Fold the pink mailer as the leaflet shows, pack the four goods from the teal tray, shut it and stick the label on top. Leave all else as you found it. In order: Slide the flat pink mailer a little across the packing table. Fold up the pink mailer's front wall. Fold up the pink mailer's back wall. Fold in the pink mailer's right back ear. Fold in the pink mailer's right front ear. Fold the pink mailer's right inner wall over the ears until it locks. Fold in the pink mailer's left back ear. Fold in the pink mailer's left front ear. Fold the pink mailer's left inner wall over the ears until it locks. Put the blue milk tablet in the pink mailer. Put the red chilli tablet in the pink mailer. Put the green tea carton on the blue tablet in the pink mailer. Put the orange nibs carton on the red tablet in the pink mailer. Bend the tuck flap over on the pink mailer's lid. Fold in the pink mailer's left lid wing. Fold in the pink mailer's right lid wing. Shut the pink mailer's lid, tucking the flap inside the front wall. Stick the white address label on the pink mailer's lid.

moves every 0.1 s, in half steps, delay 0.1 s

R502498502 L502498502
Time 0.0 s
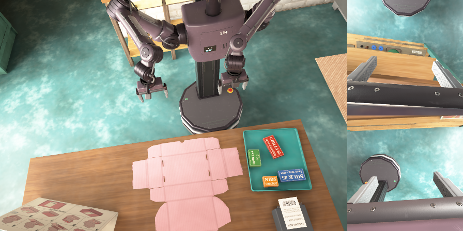C561 R450756411500600500401500485110e424679483 L544771424500600500599500515110e594667479

R502496502 L502496502
R502488504e502490496 L502490502e498490496
R502478504e500478496 L502478504e498480496
R502468504e500468496 L500468504e498470496
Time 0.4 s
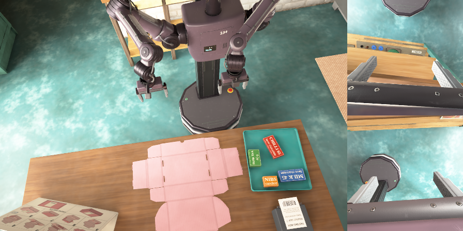C561 R450753411500600500401500485110e424677483 L545768424500600500599500515110e594665479

R502460504e502462496 L500462502e498464496
R500452502e504456498 L502454502e498460500
R500448502e506454498 L502448502e500458504
R502452502e504458498 L502452502e500460500
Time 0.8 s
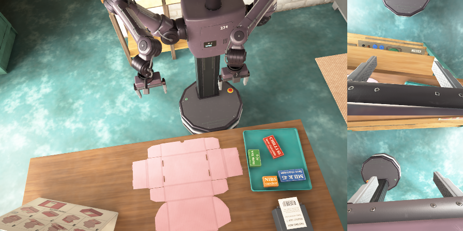C561 R450744411500600500401500485110e424668483 L544759424500600500599500515110e594656479

R502458502e502460496 L502460504e498462496
R502460502e502460496 L502462504e498462496
R502458502e502460496 L502458502e498460498
R502460504e500460496 L502460502e498460496
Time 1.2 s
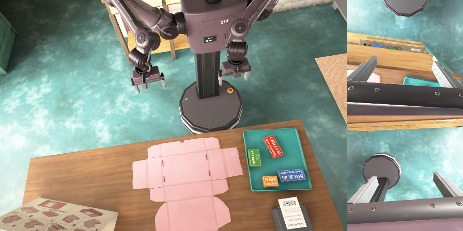C561 R450734411500600500401500485110e425659483 L545748424500600500599500515110e595647480

R502458504e500458496 L502460502e498460496
R500456502e502458496 L500458504e498460496
R500458502e502458496 L500458502e498460496
R502458504e502458496 L502458502e498460496
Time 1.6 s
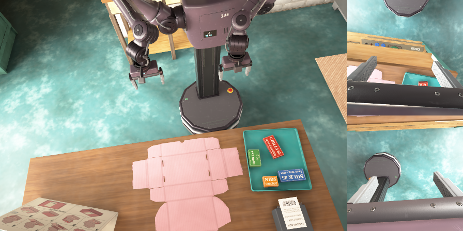C561 R450725411500600500401500485110e424650483 L544739424500600500599500515110e594638480

R502456504e502458496 L502458502e500460498
R502460504e500460496 L502460504e500462496
R502460502e500460496 L502462504e498462496
R502460502e502460496 L502460504e498460496
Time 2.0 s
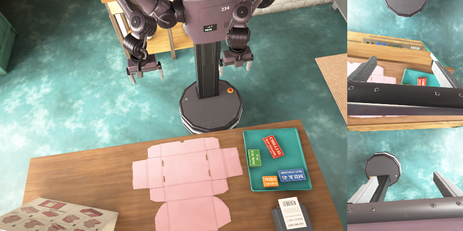C561 R450716411500600500401500485110e424641483 L544731424500600500599500515110e595629479

R502458502e502458496 L502458502e498460498
R502458504e502458496 L502458502e498460498
R502458504e500460496 L502460502e498460496
R502458504e500460496 L502460504e498460496
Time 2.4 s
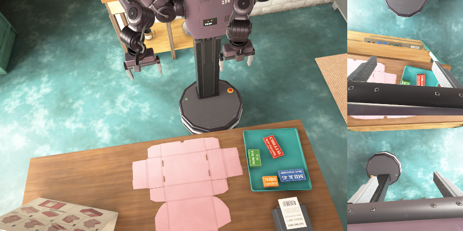C561 R450708411500600500401500485110e424632483 L545723424500600500599500515110e595620480

R502460504e502458496 L502460504e498460496
R502464502e500460494 L502464502e498462494
R502472502e497466492 L502474502e497466490
R502484504e498478494 L500484504e497478492
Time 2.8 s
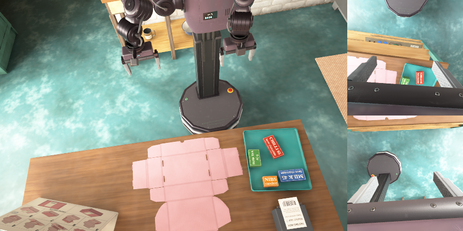C561 R450700411500600500401500485110e424624483 L545715424500600500599500515110e594612479

hold
hold
R502496502
L504496502
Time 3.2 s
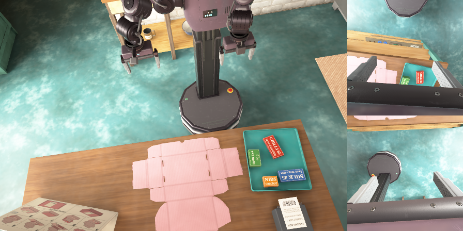C561 R450700411500600500401500485110e424623483 L544715424500600500599500515110e594611479

R502496504
L502498502
L500500502500498500500
L500502500498494502500
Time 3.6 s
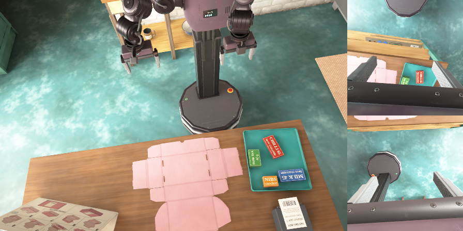C561 R450700411500600500401500485110e424623483 L544715424500600500599500515110e594611478

L502506498498486502500
L504512496498478502500
L501516492496472504500
L501518492496466504500
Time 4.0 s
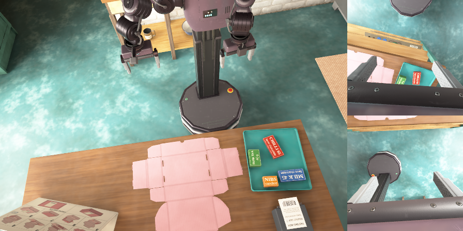C561 R450700411500600500401500485110e424623483 L544717422498600498595502530110e596612476

L503522490496460504500
L503526488494454506500e520522466
L505530486494448506500e523526462
L507532485494444506500e523530462
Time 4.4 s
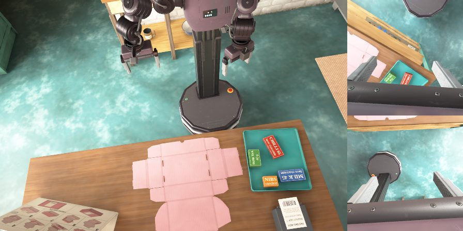C561 R450700411500600500401500485110e424623483 L545723419495600494579507561110e600617469

L509534485495438508500e523532462
L511538485495434508500e523534462
L513540485495430508500e523538462
L515542487495426510500e527544462
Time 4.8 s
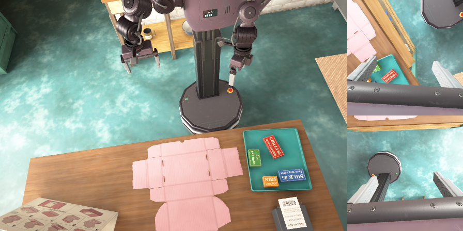C561 R450700411500600500401500485110e424623483 L547732415494599488539514591110e606624461

L519544487495424512500e529546464
L523544488495422512500e528548466
L525544490495422510500e526552466
L525544492493422511500e526554468
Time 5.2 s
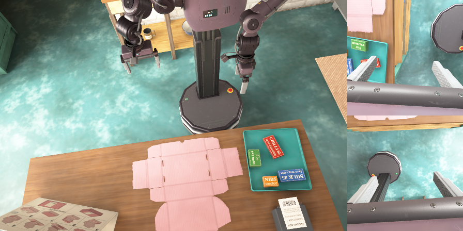C561 R450700411500600500401500485110e424623483 L551742412495598481480518596110e612635454

L528546496493420513500e526556472
L530546498493422513500e526556476
L532542500493424513500e525556480
L532540504491426513500e527556484
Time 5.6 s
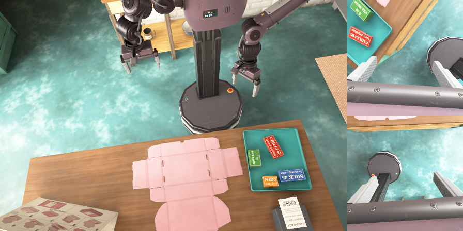C561 R450700411500600500401500485110e424623483 L557752410500597474428518567110e618647448

L535540505491430513500e523556486
L535538507491434511500e519554489
L533534508491438511500e518552493
L531532510489442511500e516548495
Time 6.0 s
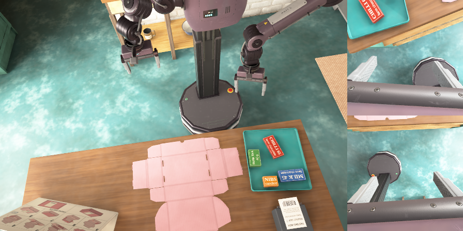C561 R450700411500600500401500485110e424623483 L565761411506595469403513522110e623659446

L529528510489446511500e516546497
L529526512491452509500e514540499
L527524512490456507500e512538499
L523520510490462507500e512536501
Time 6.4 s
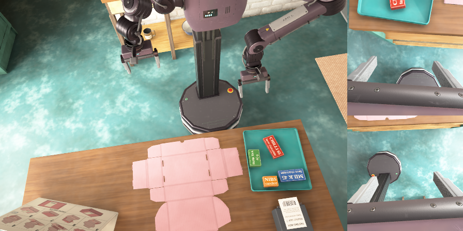C561 R450700411500600500401500485110e424623483 L570767413512593465402507483110e626668446

L519516509492468507500e508526501
L517512509494474504500e508522503
L513510509494482504500
L509506507496488502500
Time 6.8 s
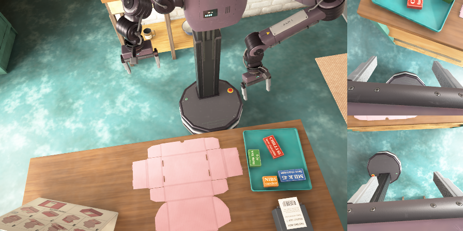C561 R450700411500600500401500485110e424623483 L574771415516592463407501463110e628673447

L506504506498492502500
hold
hold
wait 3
L502496504
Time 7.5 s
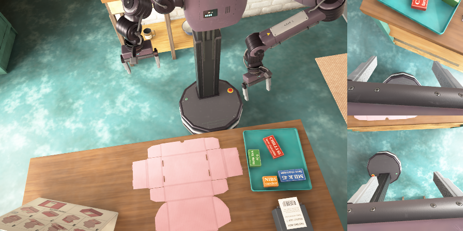C561 R450700411500600500401500485110e424623483 L575771415516591463408500460110e628674447

hold
hold
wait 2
R498500502
R490506501498500498500
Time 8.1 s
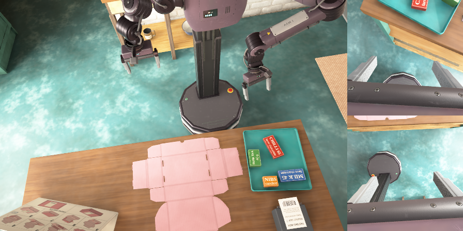C561 R450700411500600500401500485110e424623483 L575771415516591463408500460110e629673447

R480512499496498496500
R470520500494496496500
R464530501492496497500e467534509
R460538499492496497500e459544509
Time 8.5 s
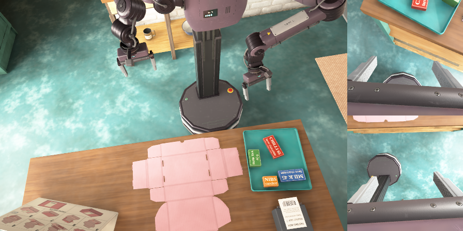C561 R443705410503600496401502483110e418628486 L575771415516592463408500460110e629673447

R460548499492494495500e456550507
R466560499492490495500e454558507
R474572500490486495500e454568505
R486582501492482495500e456576501 L502500504
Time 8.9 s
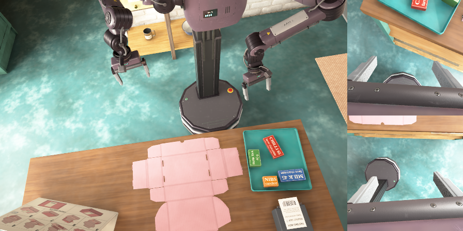C561 R435718409508599490403506476110e407641488 L575771415516592463408500460110e629673447

R502590500492478495500e459584491
R522598498492474497500e463592483
R542600497492470499500e470596470
R560598498490464499500e481600461
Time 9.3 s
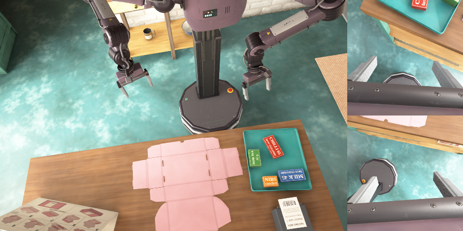C561 R439740408514598486410507457110e400661485 L575771415516591463408500460110e629673447

R580592496488458501500e489598455
R596584497488452503500e500594442
R606574498486448505500e509592433
R612564502484446507500e517580431
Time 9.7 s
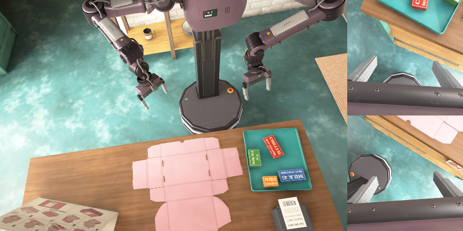C561 R459759407518597484431501427110e399681473 L575771415516591463408500460110e629673447

R617550503483444509500e528568424
R623540505479440512500e540560415
R615530509479442514500e542546419
R599520513479444514500e547532426
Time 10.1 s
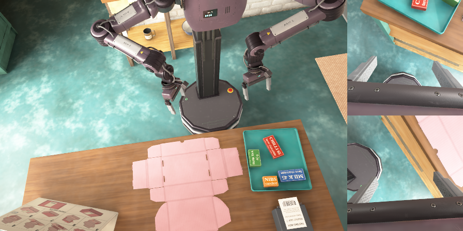C561 R484769407519596478469484406110e407694457 L575771415516591463408500460110e629673447

R589512513477448516500e547524430
R577508514477452516500e549512434
R567504515477454516500e546506442
R555500512479460514500e543502453
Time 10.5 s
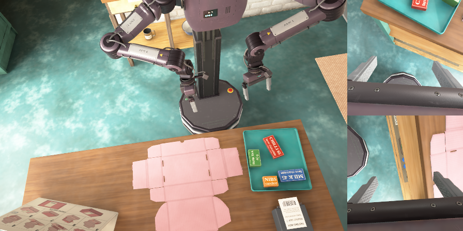C561 R503771410517593467513465407110e417697443 L575771415516591463408500460110e629673447

R543498511483466513500e537496457
R533498510485472511500e532496468
R525498508487478509500e524498476
R517498507492486505500e517500487
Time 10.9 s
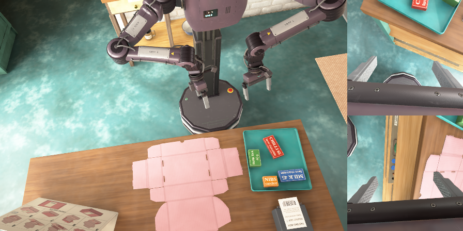C561 R510771411517590461533457416110e424696435 L575771415516592463408500460110e629673447

R508498505496494502500e509498491
R502498504
hold
R500498502500500500500
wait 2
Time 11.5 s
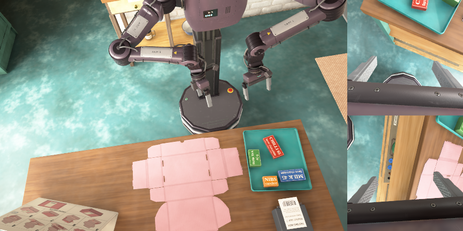C561 R511771412517590460536456417110e425696434 L575771415516592463408500460110e629673447

hold
R500498504
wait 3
B502499498
B508495493
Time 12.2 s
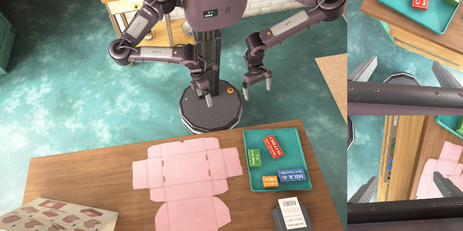C561 R511771412517590460536456417110e425696434 L575771415516592463408500460110e628673447

B517491487
R498500496 B525486480
B532482474
B538478470
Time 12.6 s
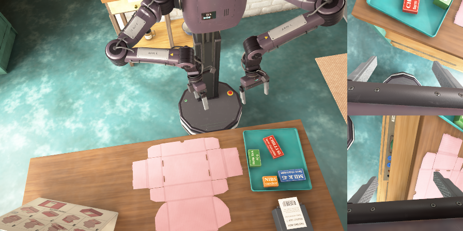C561 R503771404515590459532456416110e416696429 L567771404514591462406500465110e620674430

B542476467
B544474464
B545474463
B545474463
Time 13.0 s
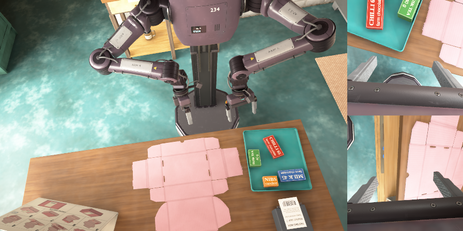C561 R482771386511590458523456413110e399696421 L546771380510592461403500475110e602673400

B543475464
B540476467
B536479471
B530483476
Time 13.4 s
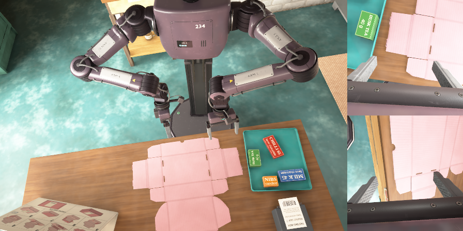C561 R460771372507590457513456411110e382696415 L523771359506592460401500485110e581673373

B522488482
B514492488
B507497494
hold
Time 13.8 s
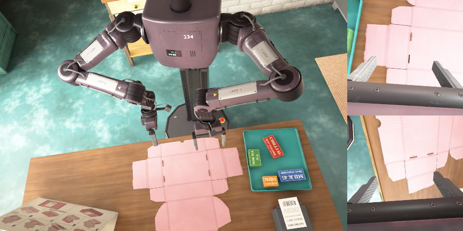C561 R449771366504590457509456410110e375696413 L511771350504592460400500490110e573673364

hold
hold
hold
hold
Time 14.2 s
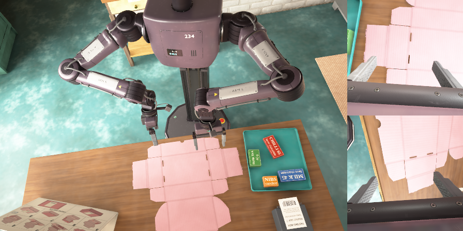C561 R450771366504590456509456411110e375696413 L512771350504591460400500490110e573673364

hold
hold
hold
E501501
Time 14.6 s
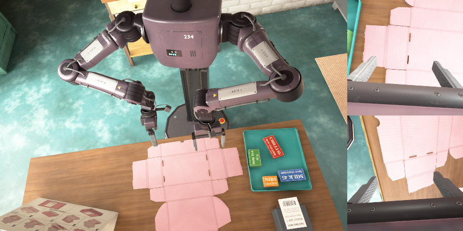C561 R449771366504590456509456410110e375696413 L511771350504592460400500490110e573673364

E514514
E542539
E572568
E592586
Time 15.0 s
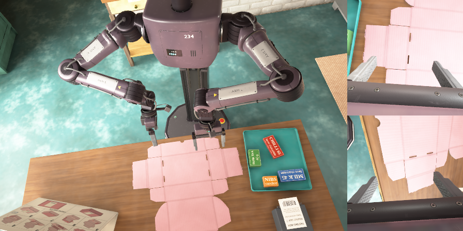C561 R449771366504590456509456410110e375696413 L512771350504592460400500490110e573673364

E590585
E567563
hold
hold
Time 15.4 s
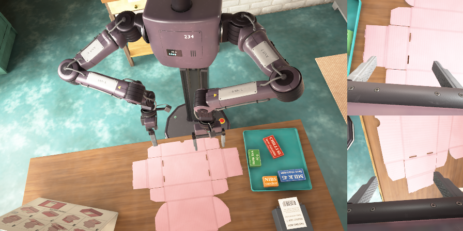C561 R450771366504590456509456410110e375696413 L512771350504592460400500490110e573673364

hold
hold
hold
hold
R500500498500500500460 L502500500500500500460
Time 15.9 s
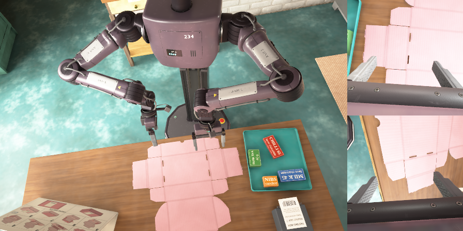C561 R450771366504590456509456410110e375696413 L512771350504592460400500490110e573673364

R498504484500500500460 L507504493500500500460
R492512463502500500460 L514512481502500500460
R486520438504500500500 L524522464
R482526420504500500500 L533528451502500500460
